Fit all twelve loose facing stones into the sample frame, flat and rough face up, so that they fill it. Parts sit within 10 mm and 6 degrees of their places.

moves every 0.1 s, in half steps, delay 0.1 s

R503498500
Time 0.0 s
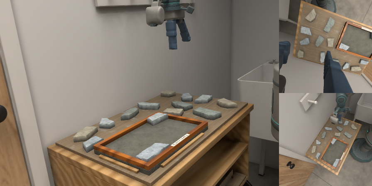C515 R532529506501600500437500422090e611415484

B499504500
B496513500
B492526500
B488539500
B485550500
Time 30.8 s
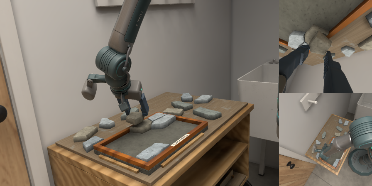C515 R484577462514579560406492533048e533450420

R487508434498548501500
R493504458498532501500
R500500481498518501500
R501498494
hold
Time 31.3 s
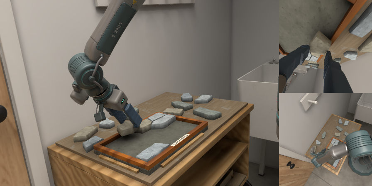C515 R482578452529579554417492556048e530459416

R502496499500502500500
R503496500
hold
hold
hold
hold
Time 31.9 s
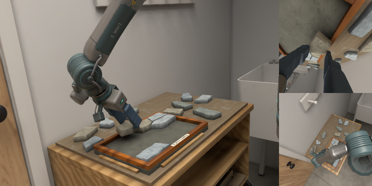C515 R482578452529579554418492556048e530459416

hold
R505496503
R507496505
hold
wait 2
R506500501500496500500
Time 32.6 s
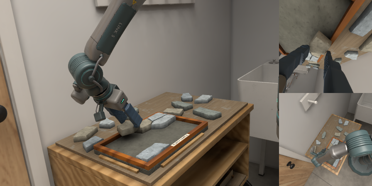C515 R482578452529579554418492556048e530459417

R508504504500494500500
R508504504500494500500
R507504502500496500500
R503510500501498502500
R503516500
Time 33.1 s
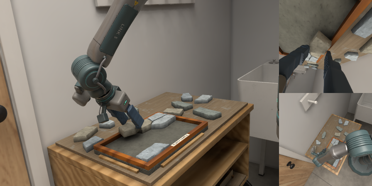C515 R483581453527579555416492553048e530459417

R503518500501500504500
R503516500502500506500
R504510502503500508500
R501504504
R501504504
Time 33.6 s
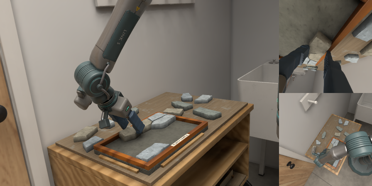C515 R483584453524579556416488553048e530461416

R499504506502500503500
hold
hold
R501502504502500503510
R501498502501500502507
R501488502
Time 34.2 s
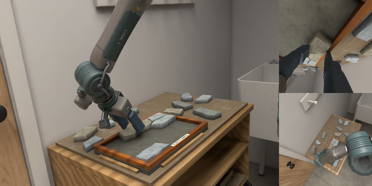C515 R483584453525579556416489553048e530461417

R504476502
R506464501501496502500
R508462504500492500505
R515470513500478500500
R525482527500462500500
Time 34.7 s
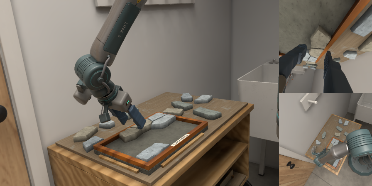C515 R483578454522579557414488549057e532453417

R537490538498444501500
R543494544497436499500
R550496546497436499500
R551498546499440498500
R553498546500446498500
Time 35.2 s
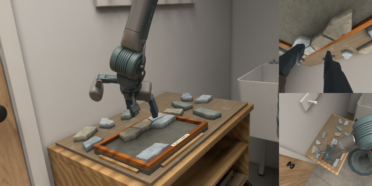C515 R493577464492580560401489502060e538437424

R551498545498450496500
R553498546498452498500
R553498545500452498500
R552500544500452498500
R550500542499450498500
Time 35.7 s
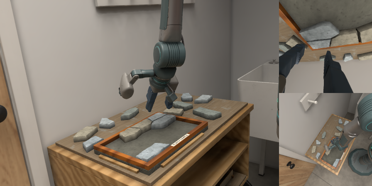C515 R506577475470581550409491460060e545431440

R552504542499446497500
R554506543499442497500
R554508542499442497500
R552508537500442497500
R547508533500448497500
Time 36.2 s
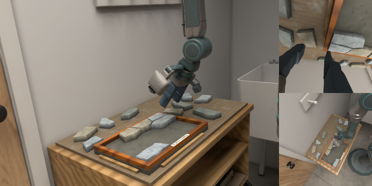C515 R519579486452582530438492422060e557431466

R539508525500458497500
R526506517499474498500
R513502506499486498500
R503500501500494500500
R499498498
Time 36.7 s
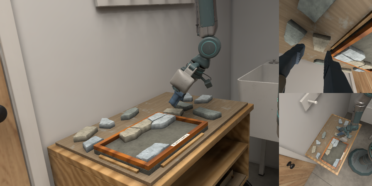C515 R526581491447583516460492409060e565432477

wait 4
R499498498
hold
R501498497
hold
hold
hold
R495508498
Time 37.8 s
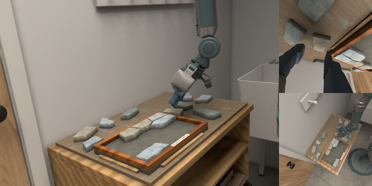C515 R526581491446583516461493408060e565432477

R488518499
R481528503
R481532502499500498500
R482528504
R488520503
